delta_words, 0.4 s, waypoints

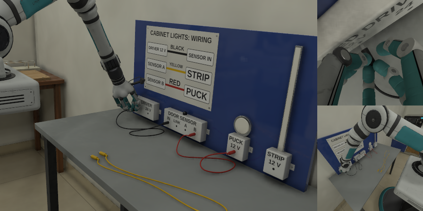R -107 440 1414, 35 89 30, -68 46 -57, 6, tips 0 -10 144, 27 -9 147, 9 8 144, -8 7 144, -27 -9 147. Base. Camera 1301, 2 29 96, 100 -5 0

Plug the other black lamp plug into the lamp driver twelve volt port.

R right 5 up 1 away 5 close 6t500500500i499500500m496500499r504499498l500500500
